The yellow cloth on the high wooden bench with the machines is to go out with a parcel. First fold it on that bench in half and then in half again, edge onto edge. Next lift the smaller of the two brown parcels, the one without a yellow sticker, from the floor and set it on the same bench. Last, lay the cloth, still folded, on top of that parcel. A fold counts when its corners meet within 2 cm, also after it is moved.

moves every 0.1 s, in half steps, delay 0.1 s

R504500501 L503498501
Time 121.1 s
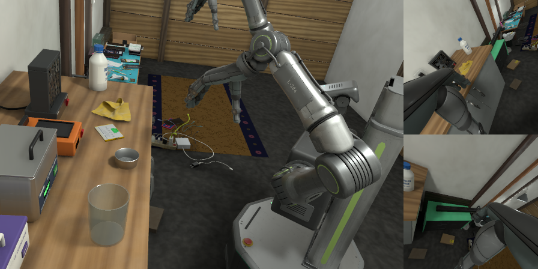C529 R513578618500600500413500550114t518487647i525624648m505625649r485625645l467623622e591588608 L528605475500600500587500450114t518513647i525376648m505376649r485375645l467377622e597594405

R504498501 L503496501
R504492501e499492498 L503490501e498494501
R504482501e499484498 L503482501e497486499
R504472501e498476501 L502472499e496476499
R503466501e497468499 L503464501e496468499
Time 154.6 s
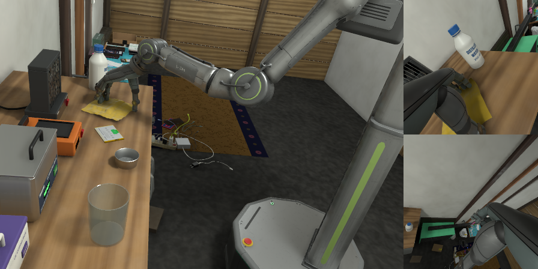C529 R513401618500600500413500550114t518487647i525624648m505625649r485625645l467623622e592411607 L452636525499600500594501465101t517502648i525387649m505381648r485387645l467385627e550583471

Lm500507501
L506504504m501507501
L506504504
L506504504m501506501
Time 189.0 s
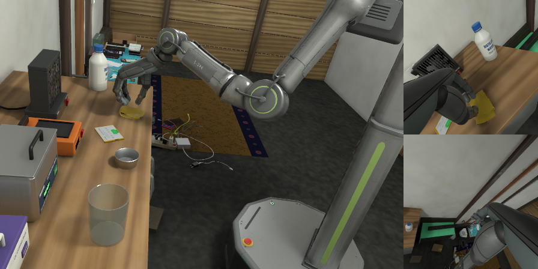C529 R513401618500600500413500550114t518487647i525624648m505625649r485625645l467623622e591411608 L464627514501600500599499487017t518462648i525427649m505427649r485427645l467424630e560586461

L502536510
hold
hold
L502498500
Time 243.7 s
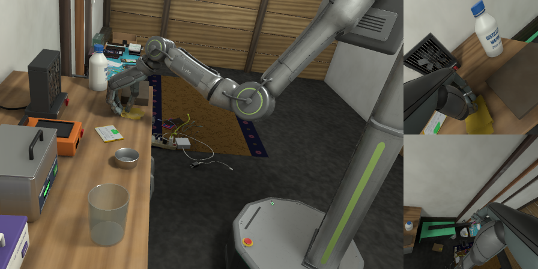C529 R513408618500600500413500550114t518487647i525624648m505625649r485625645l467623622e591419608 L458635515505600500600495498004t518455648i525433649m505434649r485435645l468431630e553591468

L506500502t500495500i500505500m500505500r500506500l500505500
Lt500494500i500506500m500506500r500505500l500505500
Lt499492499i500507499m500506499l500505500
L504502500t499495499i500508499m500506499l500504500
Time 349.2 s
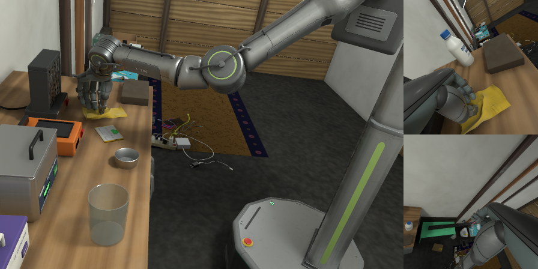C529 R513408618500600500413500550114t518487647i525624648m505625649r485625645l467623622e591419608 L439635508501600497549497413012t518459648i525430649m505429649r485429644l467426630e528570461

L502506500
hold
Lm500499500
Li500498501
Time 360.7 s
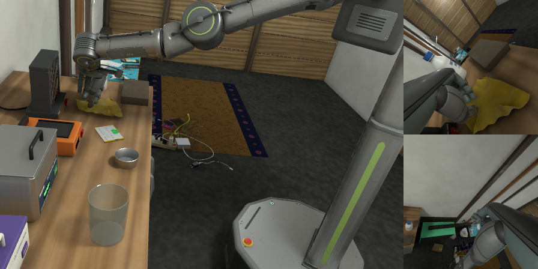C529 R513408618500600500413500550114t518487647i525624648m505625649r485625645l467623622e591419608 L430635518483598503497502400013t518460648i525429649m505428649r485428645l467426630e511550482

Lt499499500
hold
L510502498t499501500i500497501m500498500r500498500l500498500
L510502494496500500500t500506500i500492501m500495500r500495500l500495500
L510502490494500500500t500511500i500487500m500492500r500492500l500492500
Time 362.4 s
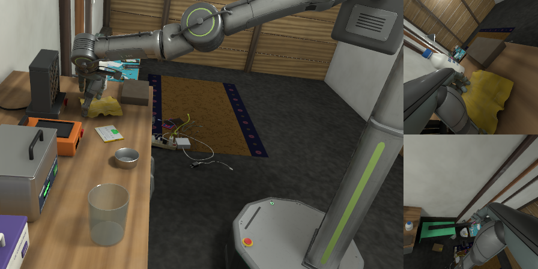C529 R513408618500600500413500550114t518487647i525624648m505625649r485625645l467623622e591419608 L430636514483598500497500400110t519512645i525378647m505390649r485388645l468391629e512551480

L510502492t500497502i500504503m500485499
L512502492i500502501m500500501
L512502490i500502501m500507501
L510504490m500508501
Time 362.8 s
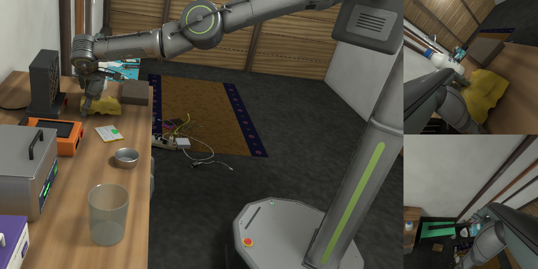C529 R513408618500600500413500550114t518487647i525624648m505625649r485625645l467623622e591419608 L430636513483598501497501400114t518511647i525378649m504370648r485378645l467380624e511550480

L510504490m500505500
L510504490i502505502
L510502488
L510502488i502507502
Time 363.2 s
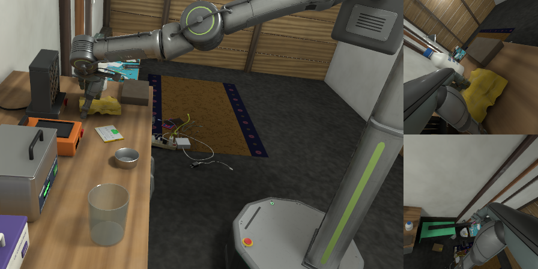C529 R513408618500600500413500550114t518487647i525624648m505625649r485625645l467623622e591419608 L430636511483598501497501400114t518510648i524375648m505379649r485378645l467379624e511550479

L512504488i501507502
L512504488i501507502
L512504486i501507502
L510504486i501508502
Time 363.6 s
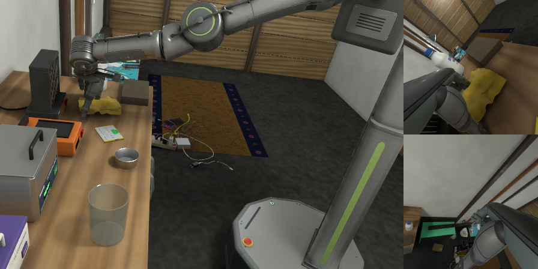C529 R513408618500600500413500550114t518487647i525624648m505625649r485625645l467623622e591419608 L430636510483599501497501400114t518510648i525376648m505379649r485378645l467379624e512550478

L510504486
L510506486i501508502
L510506488
L510504488
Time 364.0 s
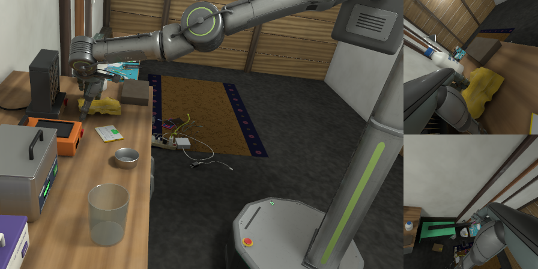C529 R513408618500600500413500550114t518487647i525624648m505625649r485625645l467623622e591419608 L431636509483599502497501400113t518510648i525378649m505379649r485378645l467379624e511550477

L510504486t499500500i501508503
L510504486
L510506486
L512506488i500509502
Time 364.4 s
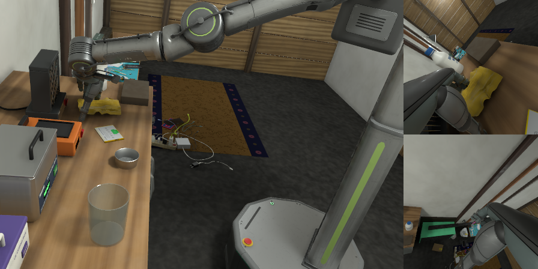C529 R513408618500600500413500550114t518487647i525624648m505625649r485625645l467623622e591419608 L431636507483599502497501400113t517510648i525378649m505379649r485378645l467379624e512550476

L512504490t501500499
hold
L510506492t501501500i501507502
hold
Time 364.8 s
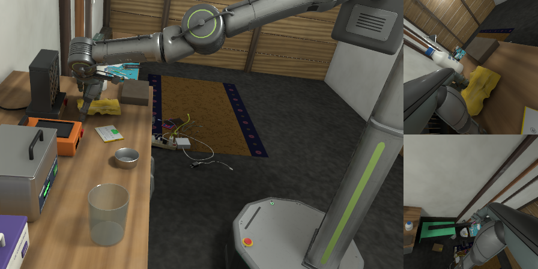C529 R513408618500600500413500550114t518487647i525624648m505625649r485625645l467623622e591419608 L431636506483598502497501400112t518509647i524380649m505379649r485378645l467379624e512551475

hold
Lt500499500i501507502
hold
Lt500499500
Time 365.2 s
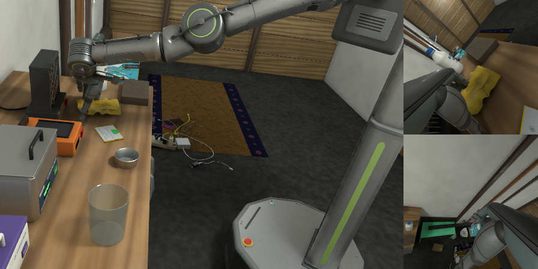C529 R513408618500600500413500550114t518487647i525624648m505625649r485625645l467623622e591419608 L431636506483599502497501400113t518510648i525379650m505379649r485378645l467379624e512550475

L510500498t500495500i501504500m500504500r500502500
L510488502t500492501i500506500m500508501r500506500l500503502
L510468502t500490500i500509499m500510500r500509500l500505503
L510440506t500490500i500510500m500511500r500510500l500508504
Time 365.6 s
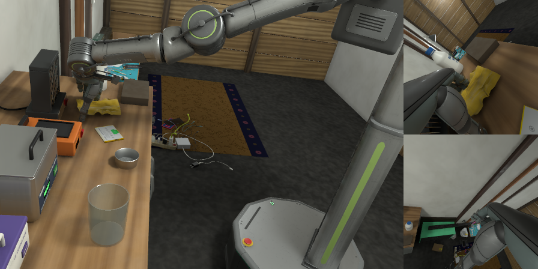C529 R513408618500600500413500550114t518487647i525624648m505625649r485625645l467623622e591419608 L431636506483599501497501400105t518505648i525382649m505383649r485381645l467380624e513552474

L510434504498500502500t500489500i500509500m500511500r500510500l500508504
L510452504t500489500i500510500m500511500r500511500l500509503
Lt500495500i500511500m500505500r500511500l500509502
Lt500496500i500504500m500505500r500504500l500508501
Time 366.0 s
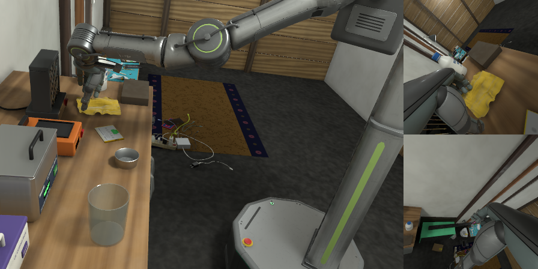C529 R513408618500600500413500550114t518487647i525624648m505625649r485625645l467623622e591419608 L432627506482598500497499400078t518492648i525395649m505397649r485394645l467391629e517557467

Lt500497500i500504500m500504500r500504500l500506500
Lt500497500r500503500
Lt499500500i500501500m500501500
L506492500500498500500t500488499i500506499m500504499
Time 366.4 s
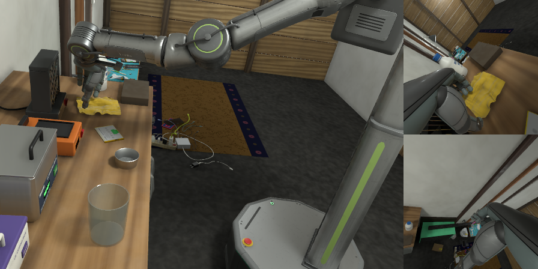C529 R513409618500600500413500550114t518487647i525624648m505625649r485625645l467623622e591419608 L432627506483598500497499400067t518487648i525402649m505403649r485401645l468400630e517557467

L506488500500492498500t500499500i500501500m500501500
L504482500502484494500t501500500
L504476500502474492500t500504500
L506470500504468490500m500499500
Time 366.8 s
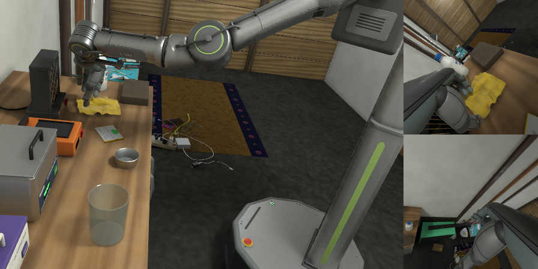C529 R513408618500600500413500550114t518487647i525624648m505625649r485625645l467623622e591419608 L432625506484599499501499400062t518484648i525404649m505404649r485403645l468400629e518558466

L506468500504464490500
L506466498504464490500
L506466498502462490500
L506466500504462488500
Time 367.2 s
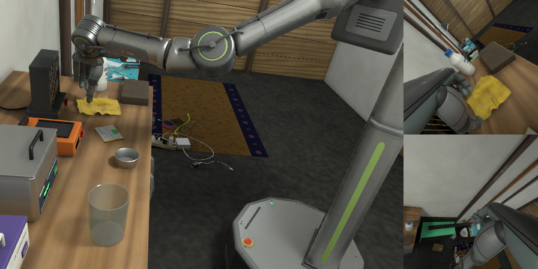C529 R513408618500600500413500550114t518487647i525624648m505625649r485625645l467623622e591419608 L432621506490600499521501402064t518485648i525404649m505403649r485403645l468400629e520560461

L506468500504464488500
L504470500504468490500
L504474500502472492500
L504480500502478494500
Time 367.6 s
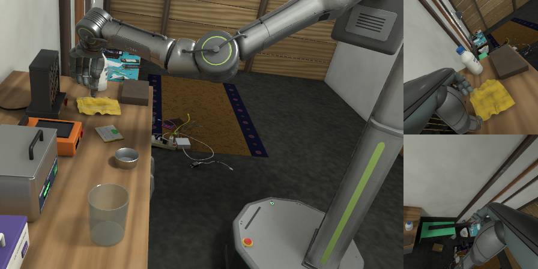C529 R513408618500600500413500550114t518487647i525624648m505625649r485625645l467623622e591419608 L433616506497600500541501409064t518485648i525404649m505403649r485403645l468400629e522562457

hold
L504492500
hold
hold
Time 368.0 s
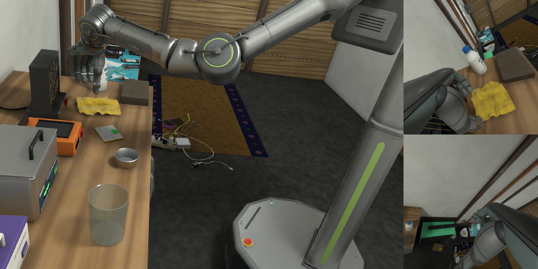C529 R513408618500600500413500550114t518487647i525624648m505625649r485625645l467623622e591419608 L433614506500600500550500413064t518485648i525404649m505403649r485403645l468400629e523562456

L508512514498504500500l500501500
L509530528498510502500
L513552544498514504500
L515564550498516504500
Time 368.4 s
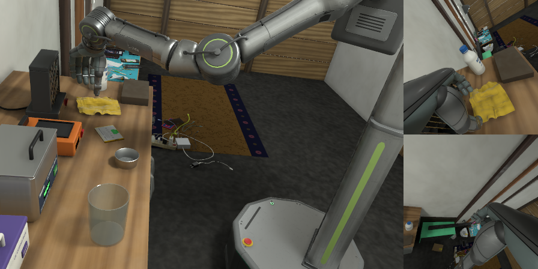C529 R513408618500600500413500550114t518487647i525624648m505625649r485625645l467623622e591419608 L434617509500600500547500412064t518485648i525404649m505403649r485403645l468401629e523563458

L515572546498516504500
L513572536498512504500
L509562522498508504500m500501500
L508548512
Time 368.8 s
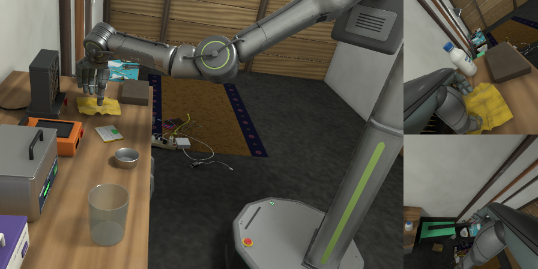C529 R513408618500600500413500550114t518487647i525624648m505625649r485625645l467623622e591419608 L435630516498600499540500408064t518485648i525404649m505403649r485403645l468401629e524566466

L506528506
hold
hold
hold
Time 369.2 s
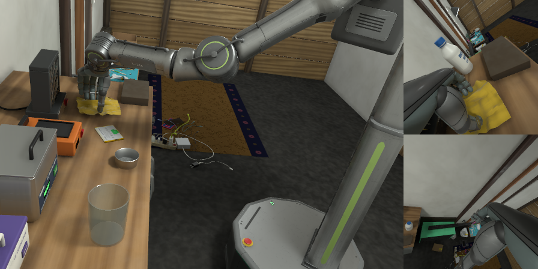C529 R513408618500600500413500550114t518487647i525624648m505625649r485625645l467623622e591419608 L436635517497600498539500408063t518485648i525404649m505404649r485403645l468401629e524567470

hold
L504498500
L502502500
L502504500
L502504502
hold
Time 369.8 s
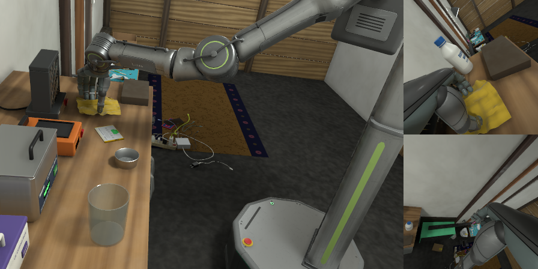C529 R513408618500600500413500550114t518487647i525624648m505625649r485625645l467623622e591419608 L435635517497600499538500408063t518485648i525404649m505404649r485403645l468401629e524567470

Li501500500
hold
Lt500499500
hold
hold
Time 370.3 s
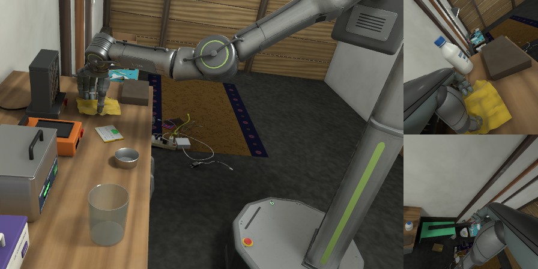C529 R513408618500600500413500550114t518487647i525624648m505625649r485625645l467623622e591419608 L435635517496600499539500408063t518485648i525405649m505404649r485403645l468401629e523567470

L506502496t500503500i500495500m500496500r500497500l500496501
L508504492498502498500t500508500i500491500m500493500r500494500l500494501
L510504488t500513500i500486500m500490500r500491500l500493500
L510504488t500516500i500483500m500488500r500490500l500493498
L508504488t500508500i500486499m500489500l500494498
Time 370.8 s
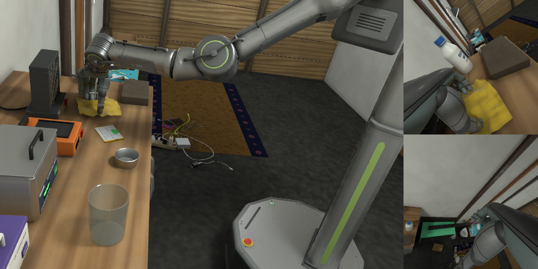C529 R513408618500600500413500550114t518487647i525624648m505625649r485625645l467623622e591419608 L436636516497600499538500407077t518492648i525397649m505398649r485397645l467394630e523566470

L508502488t500501500i500491499m500491500
L508502488m500493500
L508504488t500496501i500503501m500501501r500502500l500502501
L506502490t500492501i500509502m500506501r500505500l500504502
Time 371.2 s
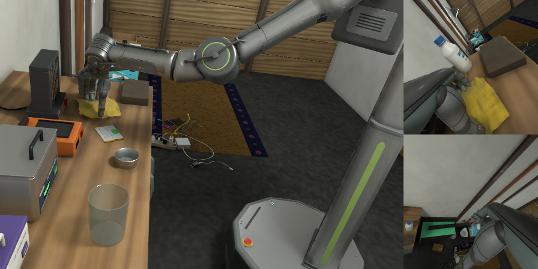C529 R513408618500600500413500550114t518487647i525624648m505625649r485625645l467623622e591419608 L437636514497600499538500407096t518499648i525382648m505388648r485390645l468388628e524567468

L506504490t500487501i500512502m500509501
L506504492t501481500i500512501m500509500
Lt501485500m500506500l499500500
Lt500493500i500506500m500504500r500504500l499502500
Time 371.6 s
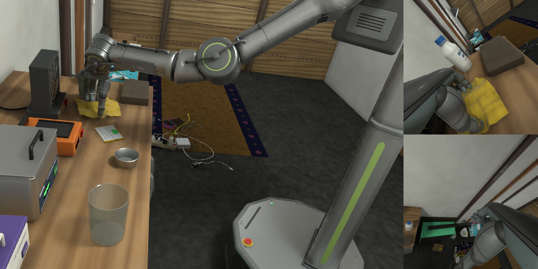C529 R513408618500600500413500550114t518487647i525624648m505625649r485625645l467623622e591419608 L437635513497600499538500407077t518489649i525392650m505395649r485395645l468394630e525567467

L504506498t500497499i500506499m500505500r500507500l499505500
Lt500500499r500508500l500505499
Lm500504500r500507500l499503498
Li500504500m500504500r500506500l499503498
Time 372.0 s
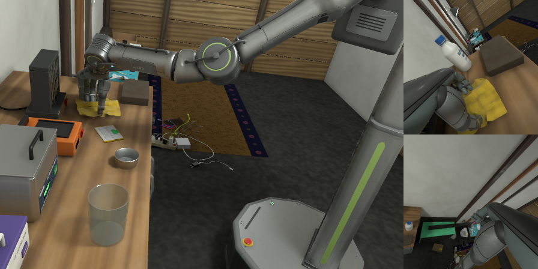C529 R513408618500600500413500550114t518487647i525624648m505625649r485625645l467623622e591419608 L437635513497600499538500407066t518483648i525398649m505401649r485401645l468401632e524567467

Lm500503500r500503500
L506504498t500505500i500499500m500497500r500496500l500496500
L506502498t500512500i500493500m500489500r500486500l500487499
Lt500516500i500490500m500485500r500483500l500485498
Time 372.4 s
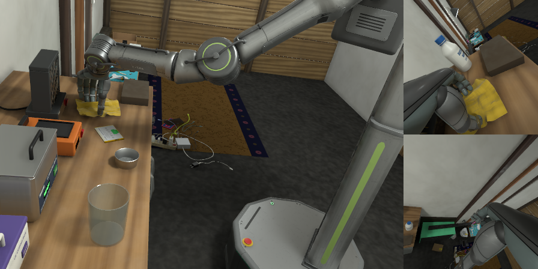C529 R513408618500600500413500550114t518487647i525624648m505625649r485625645l467623622e591419608 L437636513497600499538500407065t518484648i525399649m505403649r485405645l467403630e525567467

Lt500513500i500489500m500487500r500487499l501492498
Lt500506500i500492500m500490500l500495498
L504502500
L504504500m500495501
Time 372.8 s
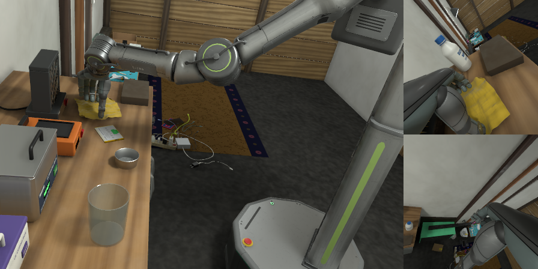C529 R513408618500600500413500550114t518487647i525624648m505625649r485625645l467623622e591419608 L437636513497600499538500407095t518500648i525387649m505388648r485388645l468391629e525567466

Lm500497501
L504502500t500498500m500500501r500502500l500501500
Lt500493501i500504501m500503501r500504500l500503501
Lt500488501i500507501m500505500
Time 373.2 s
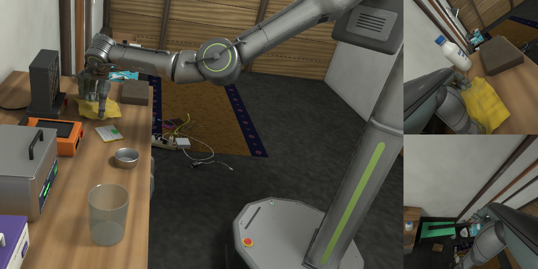C529 R513408618500600500413500550114t518487647i525624648m505625649r485625645l467623622e591419608 L437636513497600499538500407097t518500648i525385649m505386649r485388644l468388628e525567466

Lt500487501i500507501m500505500
Lt500492500r500502500
Lt500496500i500503500m500503500r500503500l499499500
Lt500500499r500504500
